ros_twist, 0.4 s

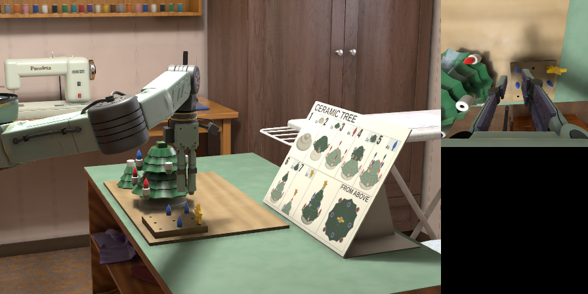R 662 -25 101, 0 0 -100, -16 -99 0, 28. Base. Camera 61 -1482 535, 42 88 -22, 90 -43 0

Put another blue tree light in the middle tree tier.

twist: {linear: {x: 0.007, y: -0.015, z: -0.042}, angular: {x: 0.00, y: 0.00, z: 0.05}}
gripper: {position: 0.028}
cmd_vel: {linear: {x: 0.000, y: 0.000}, angular: {z: 0.000}}
